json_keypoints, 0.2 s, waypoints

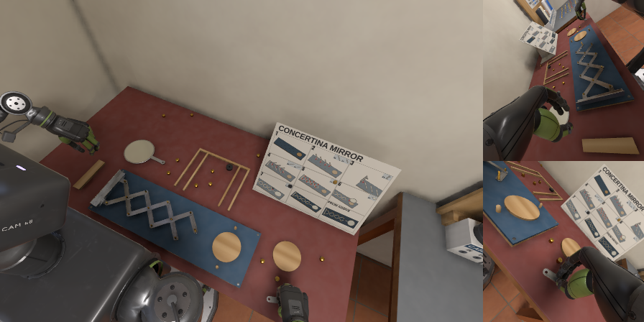R 160 -446 42, 3 1 -100, 96 29 4, 0, tips 15 39 123, 22 52 124, 6 57 125, -10 41 57, -21 40 53. L 292 359 160, 1 0 -100, -35 94 -1, 22, tips 15 -29 124, 24 -65 125, 6 -66 125, -10 -40 66, -22 -39 60. Base. Camera 77 -300 838, 52 18 -84, 41 -91 6
{"right": {"points": [156.3, -447.5, 161.6, 150.8, -449.3, 41.3, 170.0, -443.4, 42.0], "thumb": [15.4, 39.2, 123.2], "index": [22.3, 52.2, 123.8], "middle": [5.8, 56.5, 125.4], "ring": [-9.6, 40.9, 57.2], "little": [-21.2, 39.7, 52.5]}, "left": {"points": [291.4, 358.8, 280.4, 285.1, 378.0, 160.3, 299.5, 339.0, 160.6], "thumb": [15.4, -28.6, 124.5], "index": [24.1, -64.8, 125.2], "middle": [6.0, -65.5, 124.9], "ring": [-10.2, -40.1, 66.1], "little": [-21.5, -38.6, 59.7]}, "base": [0.0, 0.0, 0.000]}

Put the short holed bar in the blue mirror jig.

{"right": {"points": [159.2, -432.6, 195.0, 154.2, -435.3, 74.7, 171.2, -424.8, 75.4], "thumb": [16.3, 44.7, 121.3], "index": [22.5, 52.7, 123.9], "middle": [5.6, 51.2, 122.9], "ring": [-10.6, 41.8, 56.4], "little": [-20.7, 39.5, 53.0]}, "left": {"points": [291.6, 359.5, 280.1, 285.2, 379.1, 160.0, 299.5, 339.2, 160.2], "thumb": [15.5, -28.2, 124.3], "index": [24.0, -64.0, 125.4], "middle": [6.0, -65.9, 124.7], "ring": [-10.3, -41.0, 65.9], "little": [-21.3, -38.6, 59.8]}, "base": [-0.1, 0.2, 0.001]}
